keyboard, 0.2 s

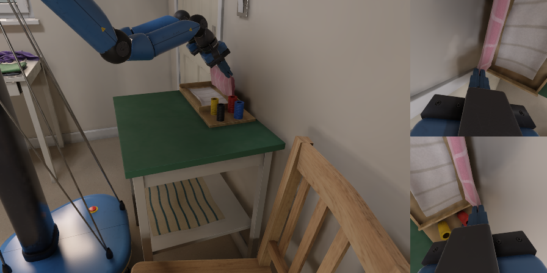R 96 303 1081, 55 81 18, 77 -58 27, 3. L 24 305 1293, 54 82 19, -77 57 -27, 3. Base. Camera 1251, 1 48 88, 100 -1 0

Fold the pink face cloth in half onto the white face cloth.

R> d7 f1 w2 i1 z3 L> d7 f1 w3 z3
